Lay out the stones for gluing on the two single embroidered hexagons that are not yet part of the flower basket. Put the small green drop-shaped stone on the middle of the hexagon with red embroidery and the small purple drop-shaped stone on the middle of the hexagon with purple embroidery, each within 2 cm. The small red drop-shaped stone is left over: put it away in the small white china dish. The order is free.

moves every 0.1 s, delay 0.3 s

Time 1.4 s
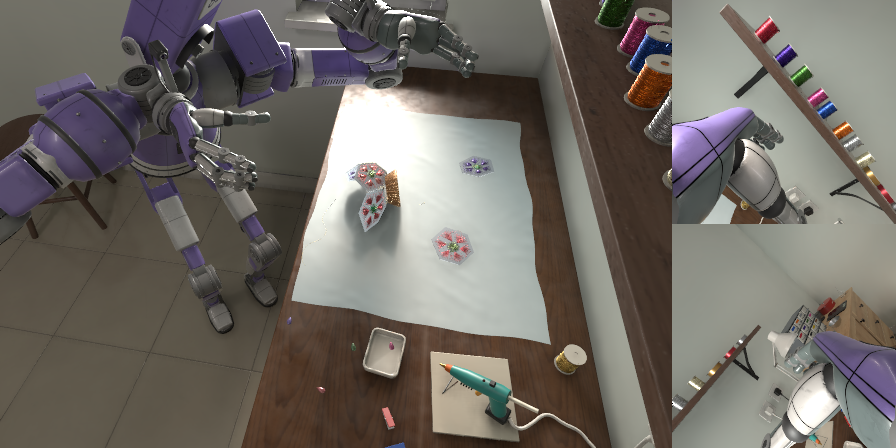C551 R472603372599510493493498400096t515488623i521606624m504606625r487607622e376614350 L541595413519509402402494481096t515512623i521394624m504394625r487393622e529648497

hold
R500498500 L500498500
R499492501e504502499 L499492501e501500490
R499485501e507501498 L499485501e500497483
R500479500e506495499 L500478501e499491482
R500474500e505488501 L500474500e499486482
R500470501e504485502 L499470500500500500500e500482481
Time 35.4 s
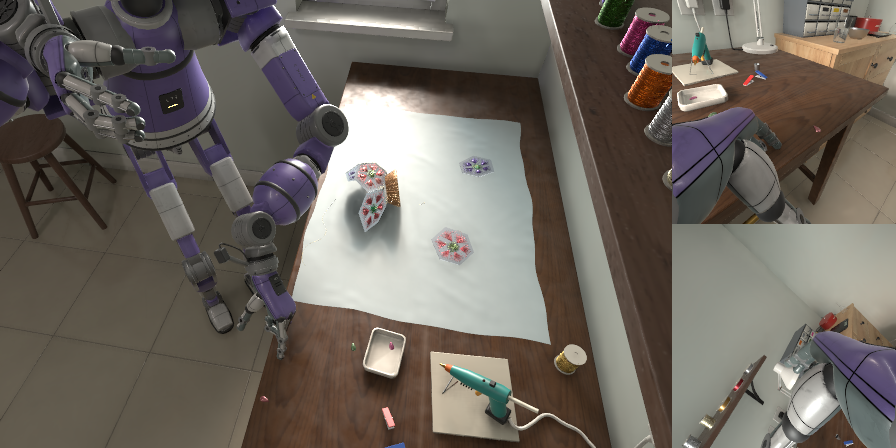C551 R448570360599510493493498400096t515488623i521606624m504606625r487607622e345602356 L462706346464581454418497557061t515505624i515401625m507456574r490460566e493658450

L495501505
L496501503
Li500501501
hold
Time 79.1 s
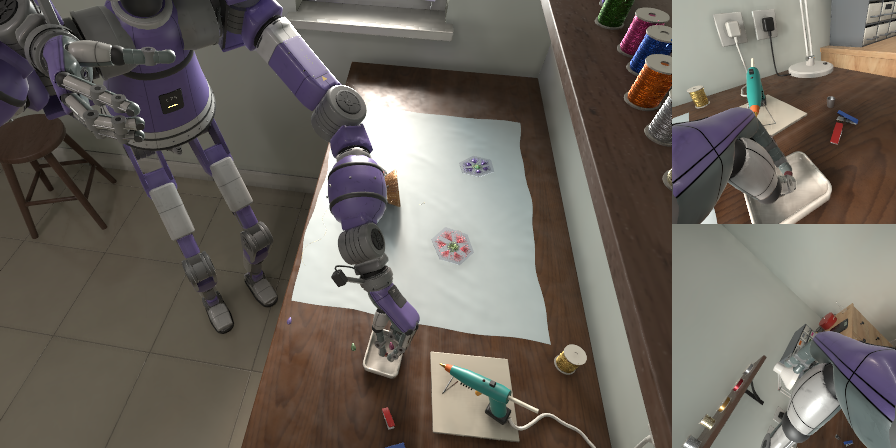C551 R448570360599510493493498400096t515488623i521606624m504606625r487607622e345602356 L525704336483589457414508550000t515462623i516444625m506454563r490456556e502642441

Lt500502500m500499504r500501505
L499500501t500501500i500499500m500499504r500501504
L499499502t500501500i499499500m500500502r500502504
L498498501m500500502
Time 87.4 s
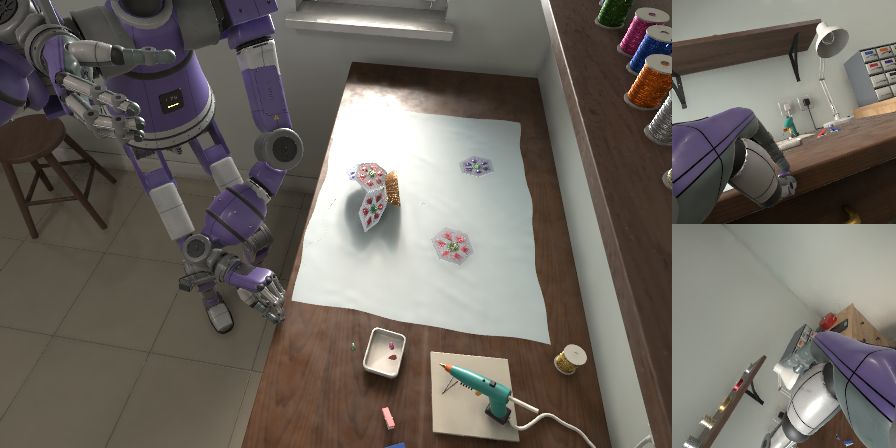C551 R448570360599510493493498400096t515488623i521606624m504606625r487607622e345601356 L468709358553565446429569514000t516463623i516441624m506456568r490458560e467667443

Lt500499500i500502500
Lt500499500
Li500502500
Lt500499500i500503500
Lt500499500
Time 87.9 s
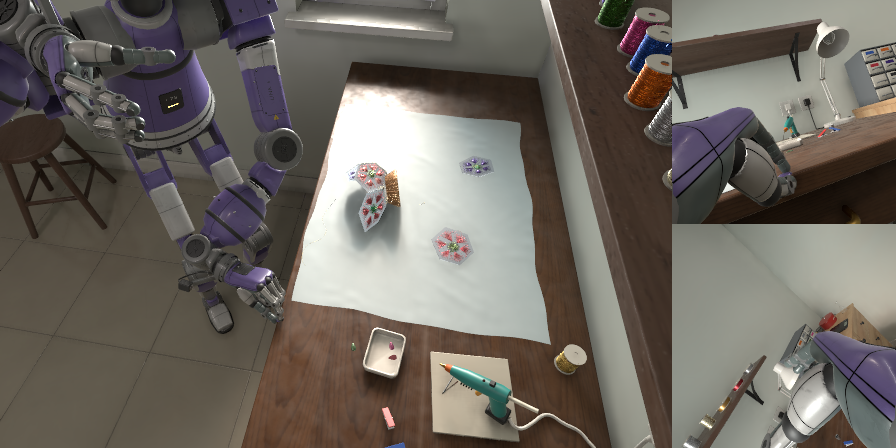C551 R448570360599510493493498400096t515488623i521606624m504606625r487607622e345601356 L468709358553565446429569514000t516461623i516442624m506457567r490458560e467667443

Lt500498500i501504499
hold
Li501504499
L501500500t500498499
hold
L501499499i500504499
Lm500499499r500500499
L500498500t500499500i500501499
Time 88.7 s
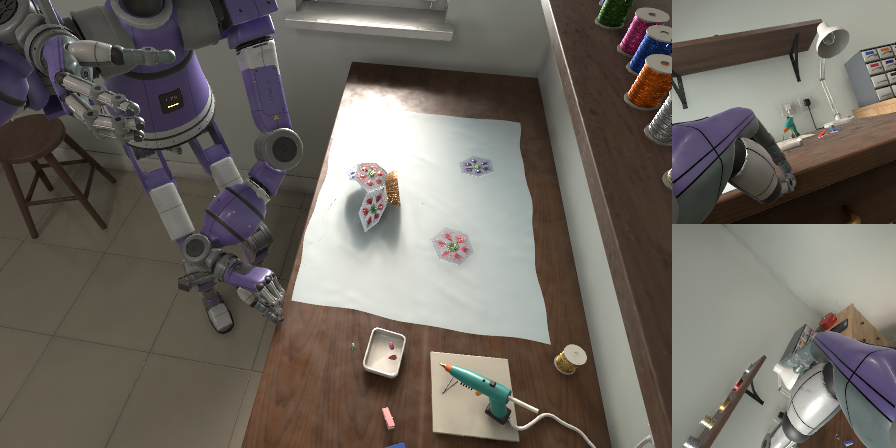C551 R448570360599510493493498400096t515488623i521606624m504606625r487607622e345601356 L468709358553565446429569514000t516460623i517443624m506457567r490458560e467667443

L499498500i500501500
L500498500
L500498500
L500497500
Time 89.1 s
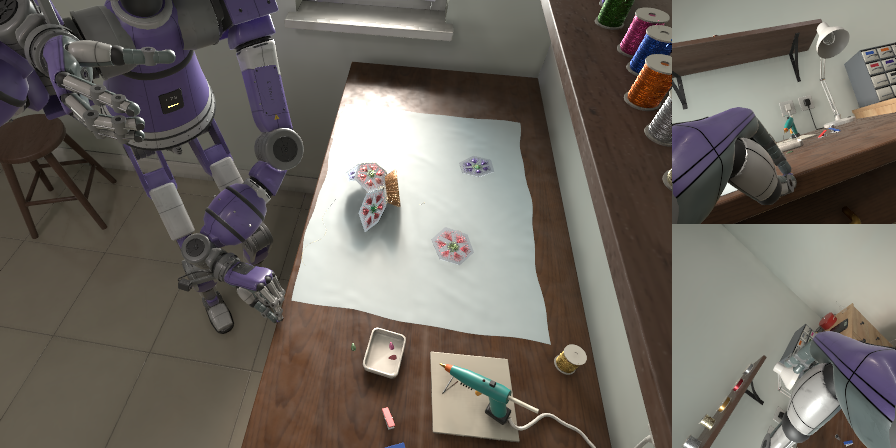C551 R448570360599510493493498400096t515488623i521606624m504606625r487607622e345601356 L468708358553565446429569514000t516461623i516444624m506456567r490458559e467667443

L499496500i500502499
L499495500
L500494500
L505493499
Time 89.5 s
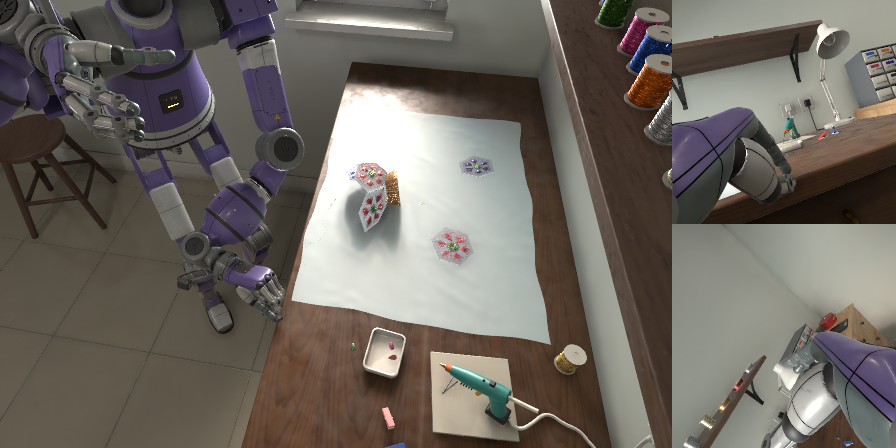C551 R448570360599510493493498400096t515488623i521606624m504606625r487607622e345601356 L468707358553565446429569514000t516460623i516444624m506456566r490459559e468667443

L509492498t500498500i500501500
L515493497t499501502i499499502m500501508r500501507
L512496498t499500502
Lt499498501i500502501
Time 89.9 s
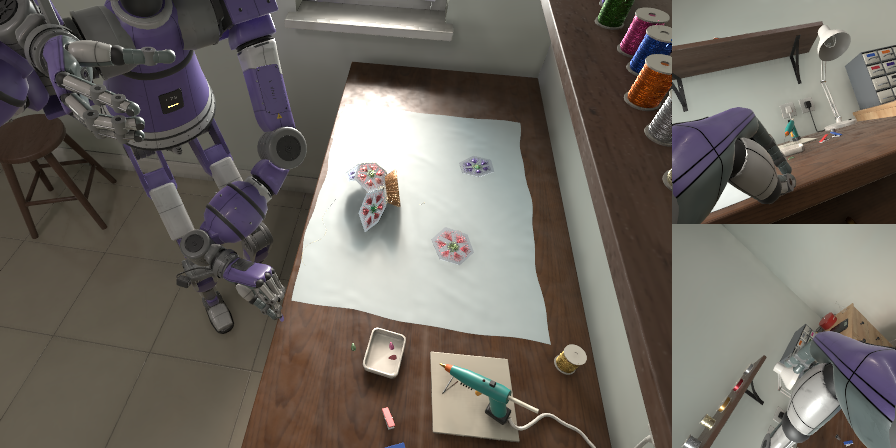C551 R448570360599510493493498400096t515488623i521606624m504606625r487607622e345601356 L469704357553565446429569514000t516460623i516445624m506456566r490459559e470666443

Lt500496500i501505500
L500500500t501495499i501505499
L503499499t501491497i502510497m500500497r500500498
L507498499t501493498i501507498r500500497
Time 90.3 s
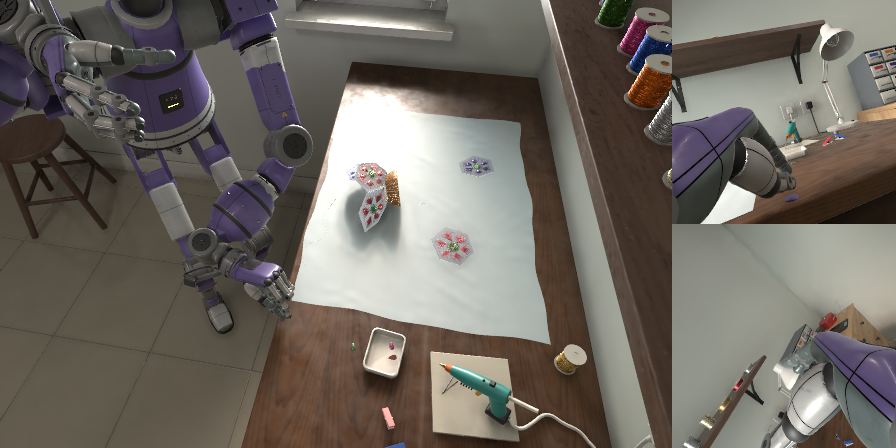C551 R448570360599510493493498400096t515488623i521606624m504606625r487607622e345601356 L472703357553565446429569514000t515459625i516446626m506457574r490460566e473666443

L513497497500501500500t500495498i500505498m500500497r500500497
L520496496m500500497r500500497
L518497496i501505498m500500497
L509499498r500499498
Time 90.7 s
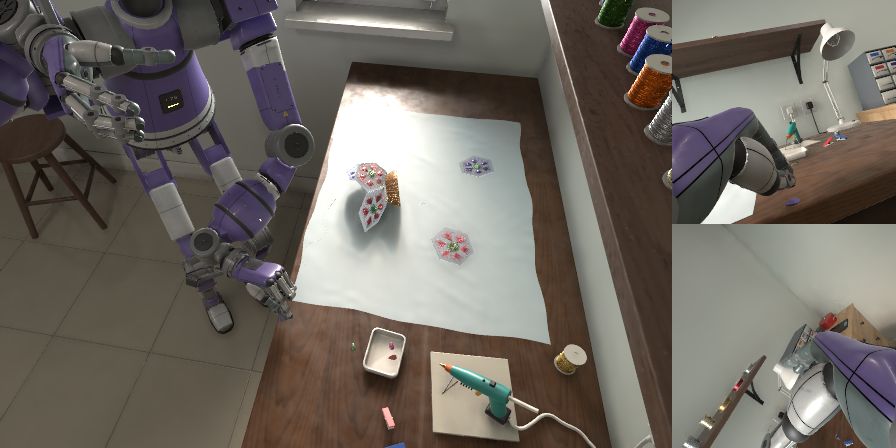C551 R448570360599510493493498400096t515488623i521606624m504606625r487607622e345601356 L475702356553565445430569515000t515458625i516447626m507457571r490459563e474665444

hold
hold
L500499500i501504499
L499496500502498503500
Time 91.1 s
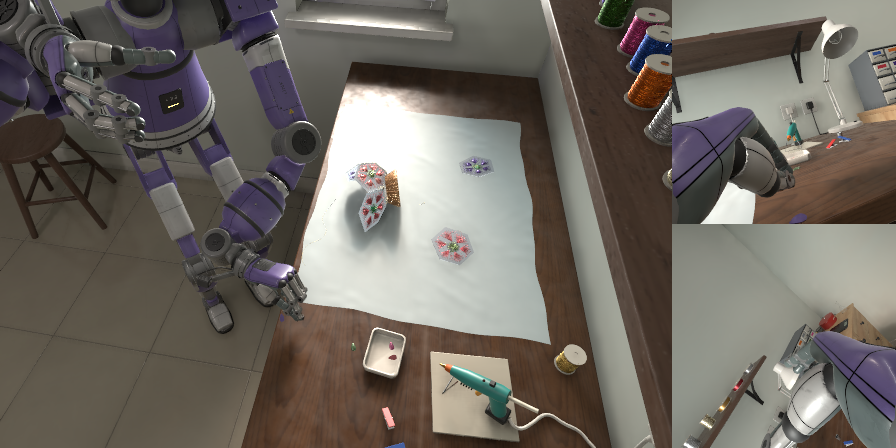C551 R448570360599510493493498400096t515488623i521606624m504606625r487607622e345601356 L480701355552565445430569515000t515458624i517447626m507457569r490459561e477665444

L498493500504496507500
L497490499505494510500t500496498
L497489499506493512500
L497488499507493514500
L497489500506493513500e499494491
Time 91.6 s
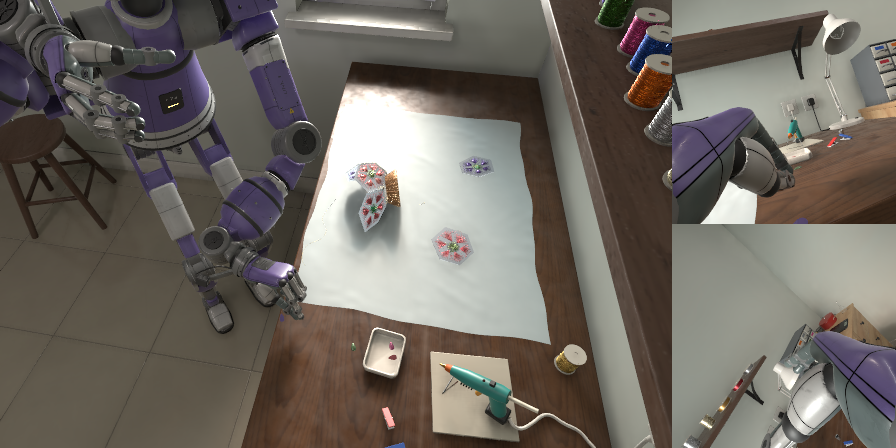C551 R448570360599510493493498400096t515488623i521606624m504606625r487607622e345601356 L479700355550570449425564515000t515458624i517447626m507457568r490458560e477664444

L498490500505493511500
L498492499505495509500
L499495499503497505500
L499497500
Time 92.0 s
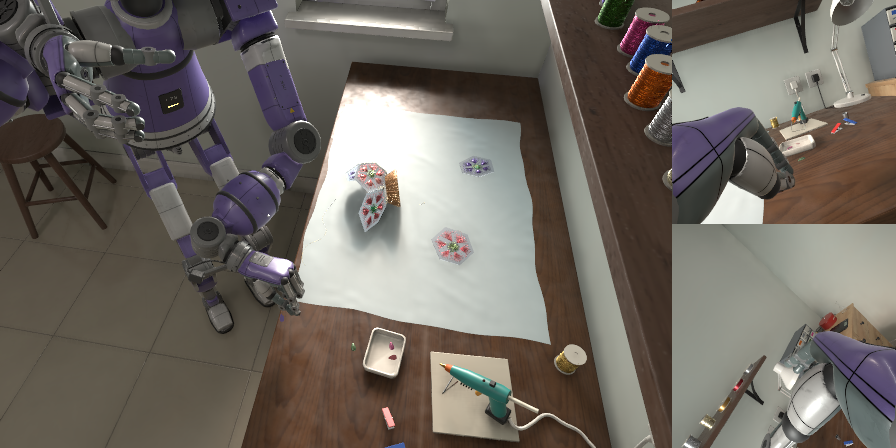C551 R448570360599510493493498400096t515488623i521606624m504606625r487607622e345601356 L478695356541582461413548511000t515458624i517447626m507457568r490458560e477662440

hold
L500500500
Lt500496499i500503499
Lt500503501i499495501
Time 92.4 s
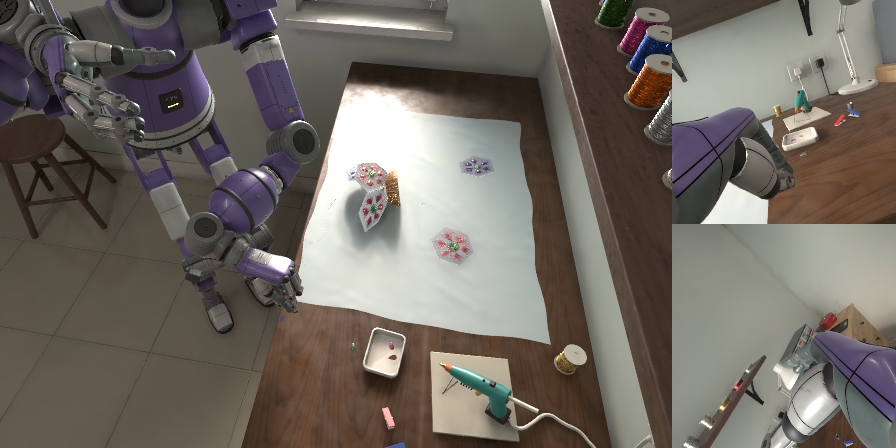C551 R448570360599510493493498400096t515488623i521606624m504606625r487607622e345601356 L477694356537586465410542509000t515458624i517447626m507457568r490458560e476662439

Lt500519503i499481503m500500502r500500501
Lt498541502i498459501m500500504r500501503
Lt500546499i499456497m500500505r500501504
Lt501535497i500470496m500500502r500501504
Lt501520496i500484496m500500502
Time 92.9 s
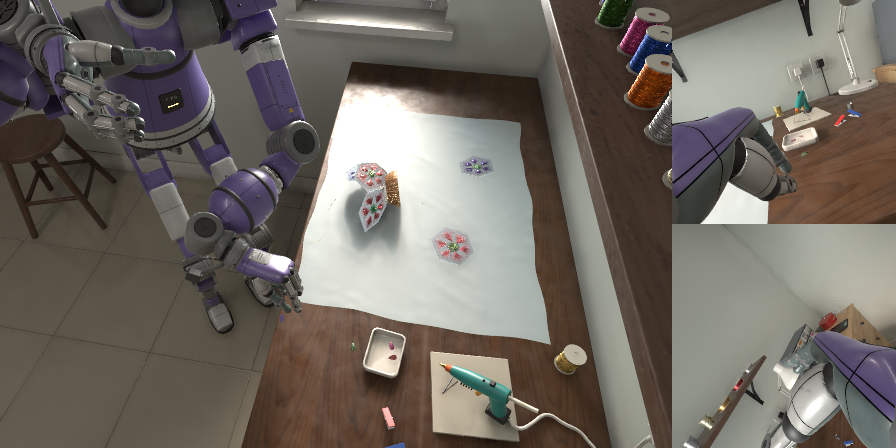C551 R448570360599510493493498400096t515488623i521606624m504606625r487607622e345601356 L477694356537586465410542510019t514476627i516427629m507457570r490459562e476662439

Lt501508498
Lr500500501
Lt500498501i500503501
L498502500501499502500t500492502i500509502
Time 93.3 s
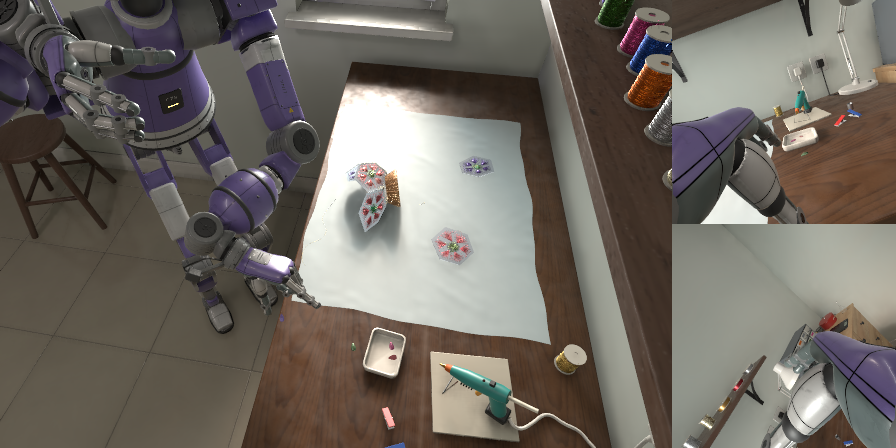C551 R448570360599510493493498400096t515488623i521606624m504606625r487607622e345601356 L477694356537586465410542510071t515512623i515395624m507457574r490460565e476662439

L496504501502498504500t500488501i500511501
L495505501503497506500t500487501i500512500
L496505500503497506500i500511493
L496505500503497506500i500513486
L497505500503496506500t500499497i501512484
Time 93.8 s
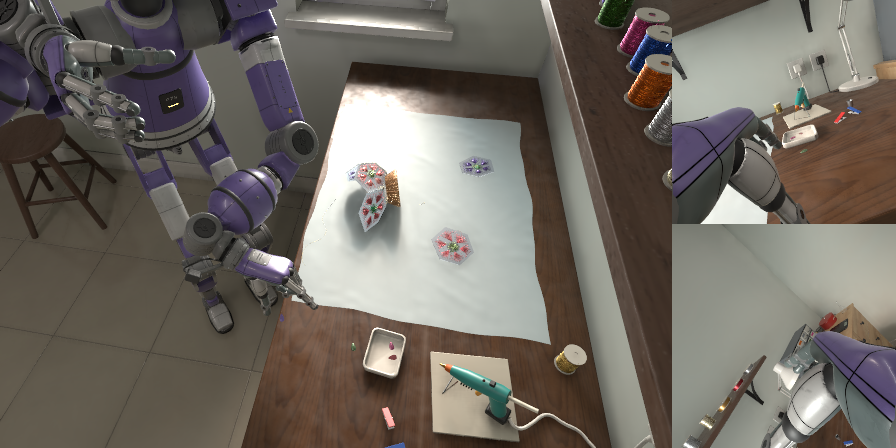C551 R448570360599510493493498400096t515488623i521606624m504606625r487607622e345601356 L476695356534588467408539509058t515504624i515405625m507457574r490460566e474662439

L498505501503496507500t500495493i501510489e497497495
L498506501503497507500t500490486i501510496e500496495
L498505500503497506500t501489484i501509499e501495494
L498505499503497506500t501490488i501505500e500495493
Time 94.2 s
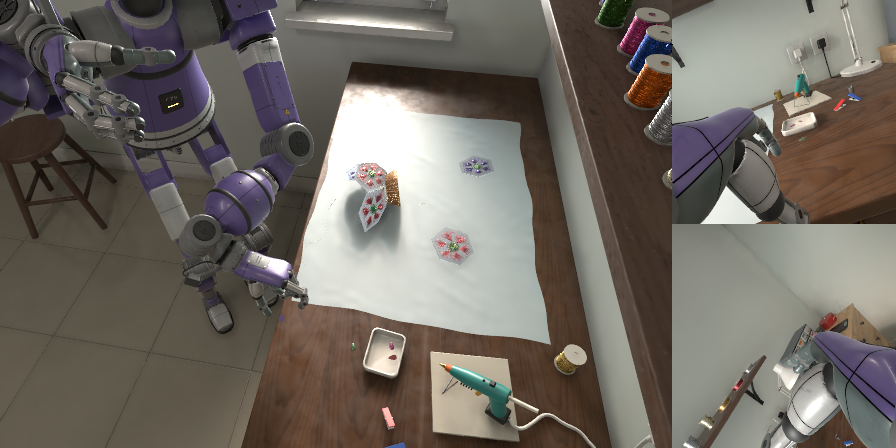C551 R448570360599510493493498400096t515488623i521606624m504606625r487607622e345601356 L474697356528592473405530505041t515496624i516422610m507457574r490460566e472661437

L498504499503497506500t501490494i500503500e500495494
L498505500503497507500t501491498e500495495
L498505500503496507500t500497500e501495494
L499505500503496506500t500499500e501495494
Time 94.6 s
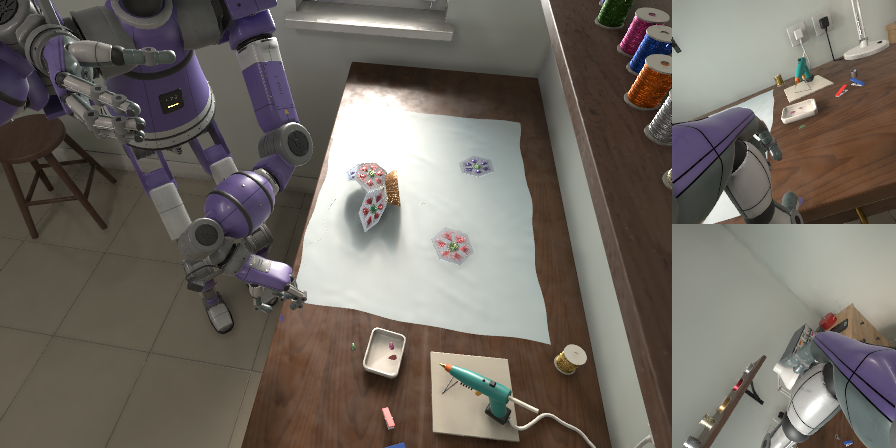C551 R448570360599510493493498400096t515488623i521606624m504606625r487607622e345602356 L473699356521595477403523503025t516484608i517431608m507457574r490460566e472660435

L499505500503497506500t500498500e501495495
L499505500503497506500t500500499i500502499e500494495
L499506500503497507500t500496498i501506497m500500498r500500498e500494495
L498506500503497506500t500499499i500501499m499500500r499500500e500495495
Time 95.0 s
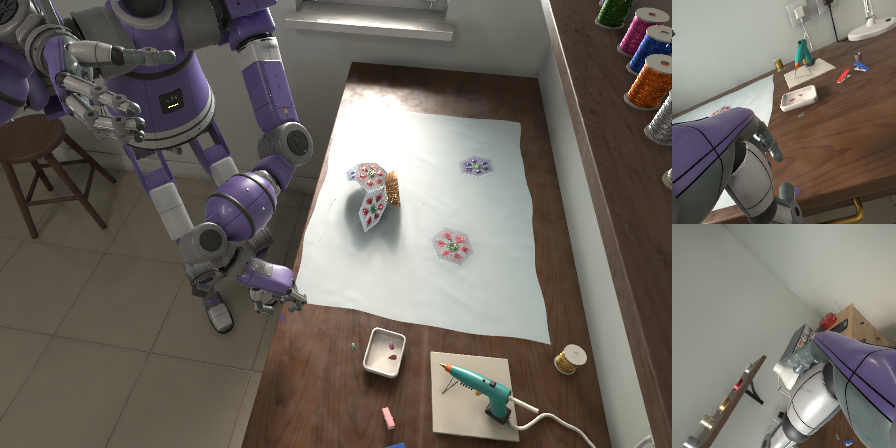C551 R448570360599510493493498400096t515488623i521606624m504606625r487607622e345602356 L472702356513598483401513498017t517477607i517432608m507457574r490460566e473657433

L498506500503497505500t501495499i501503499m500500499r500500499e500496495
L499505500502498504500t500500501i499497501m500500501r500500501e501496496
L499504500501498503500t500500501e502496497
L500503500501499502500i499497501e502496497
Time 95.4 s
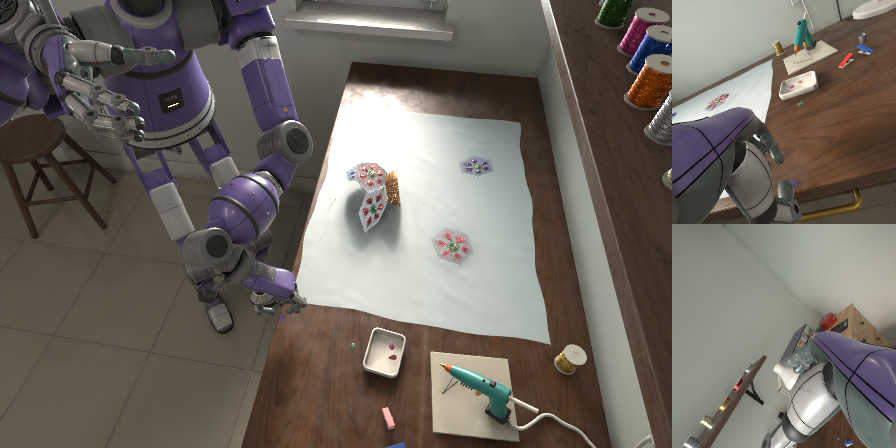C551 R448570360599510493493498400096t515488623i521606624m504606625r487607622e345602356 L471704357505599487400504494012t517474605i518436606m506457573r490460565e473655431

hold
hold
hold
L500503500
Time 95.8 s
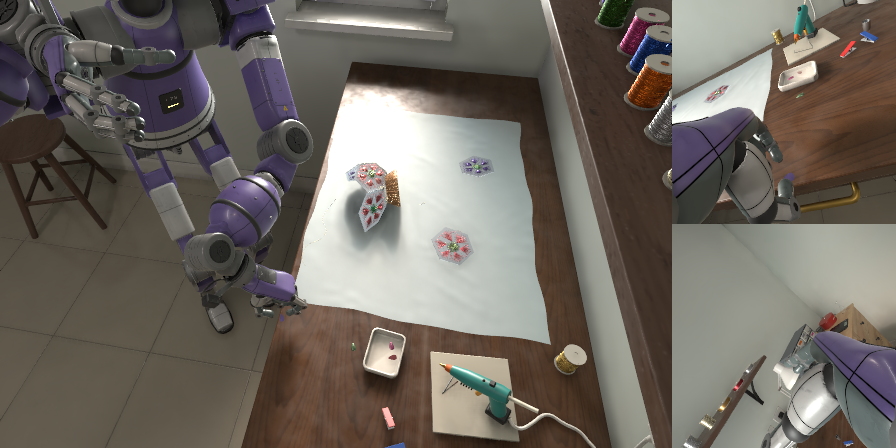C551 R448570360599510493493498400096t515488623i521606624m504606625r487607622e345602356 L471706357501599489400500492013t517473606i517433607m506457574r490460566e473654430

L501506500e502498499
L501508500500499501500e503496498
L501508500e503496498
L500506500e501497498
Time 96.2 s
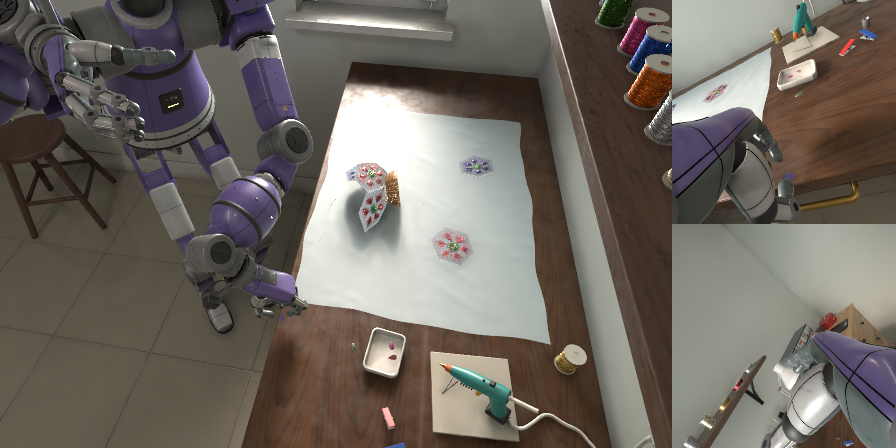C551 R448570360599510493493498400096t515488623i521606624m504606625r487607622e345602356 L471707357501599490400500492013t517473606i517433607m506457574r490460566e473654429

L500505501e502498499
hold
hold
hold
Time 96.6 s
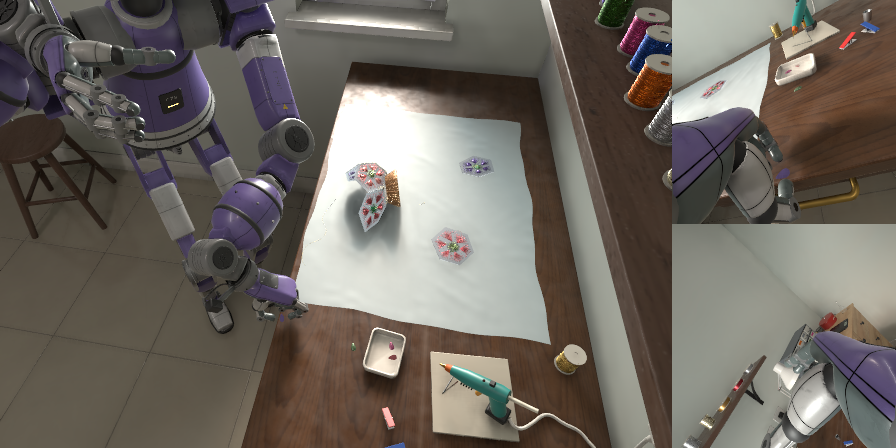C551 R448570360599510493493498400096t515488623i521606624m504606625r487607622e345601356 L471710357500599490400499491013t517473606i517433607m506457574r490460566e474652429

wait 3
L500501500
hold
L500501500
L500501500
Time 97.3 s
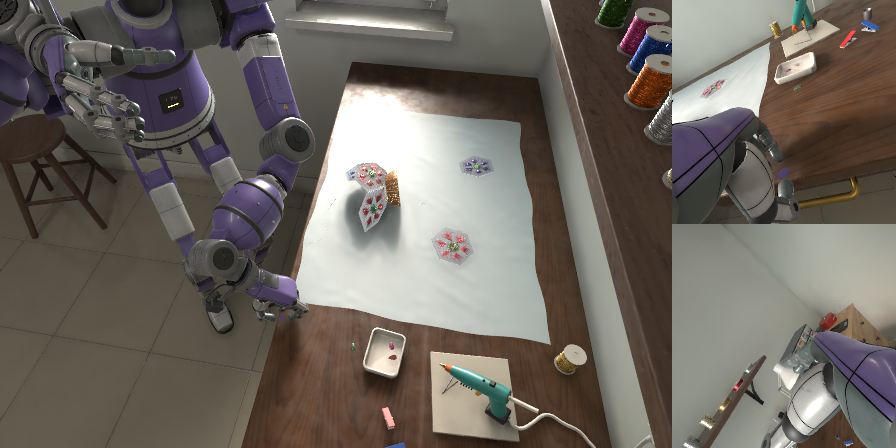C551 R448570360599510493493498400096t515488623i521606624m504606625r487607622e345601356 L471710357500599490400499491013t517473606i517433607m506457574r490460566e474652429

hold
L500501500
L500501500
hold
hold
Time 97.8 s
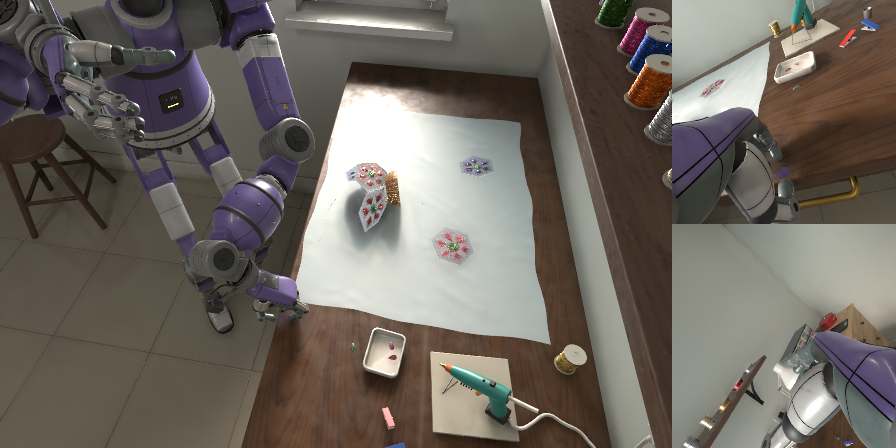C551 R448570360599510493493498400096t515488623i521606624m504606625r487607622e345601356 L471711357500599490400499491013t517473606i517433607m506457574r490460566e474652429

L501500500
Le503496498
L503500500i500500501
L504499500e506495498
L504500500e506495498
L505500500e506495498
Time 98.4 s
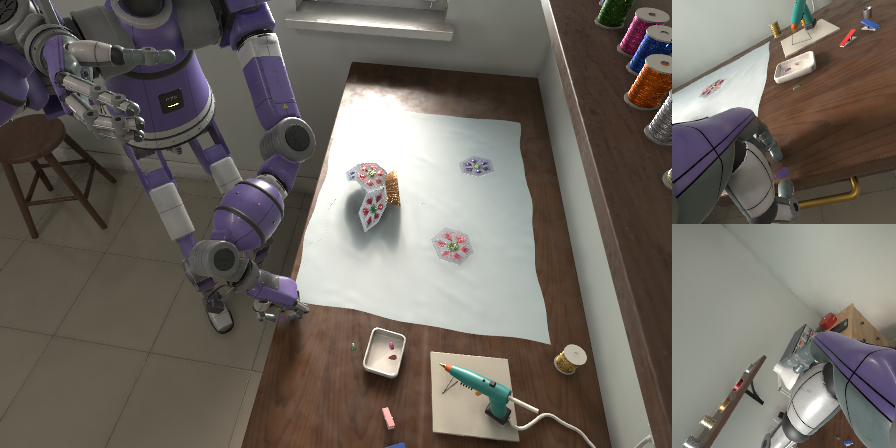C551 R448570360599510493493498400096t515488623i521606624m504606625r487607622e345601356 L472711357500599489400500491013t517473606i517433608m506457574r490460566e475651428

L505501500e505495499
L505501501e505496499
L504501501i500499500e504497500
L505501501e504499500
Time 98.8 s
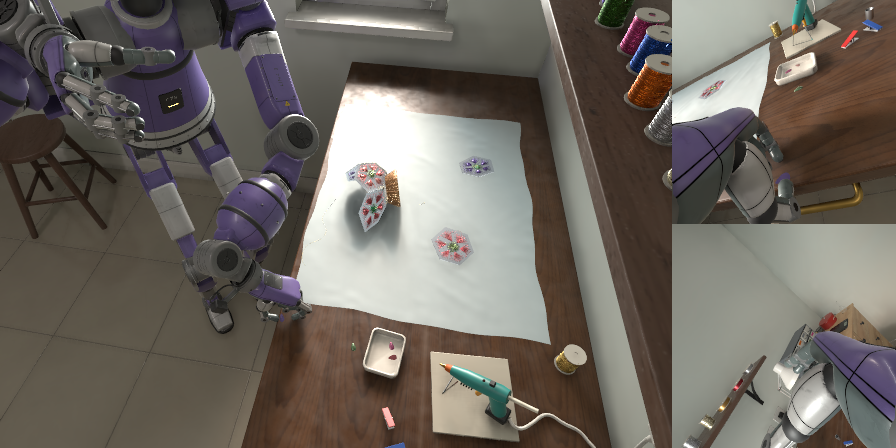C551 R448570360599510493493498400096t515488623i521606624m504606625r487607622e345601356 L474711357500599489400499491013t517473606i517433608m506457574r490460566e478649428

L505501500e503500501
L505501500
L505501500
L504501501t501500500
